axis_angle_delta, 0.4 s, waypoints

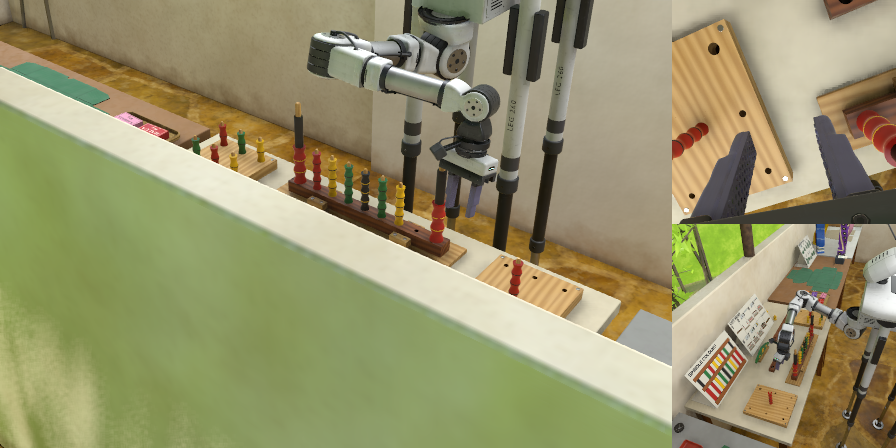R 601 290 201, 17 0 -99, -14 -99 -3, 44. Base. Camera 1873 991 1139, -64 -52 -57, -63 78 0

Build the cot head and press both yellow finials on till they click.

position: 0.6 14.2 -3.6; rotation: -0.06 -0.26 0.96 23.1
base: 0.0 0.0 0.0
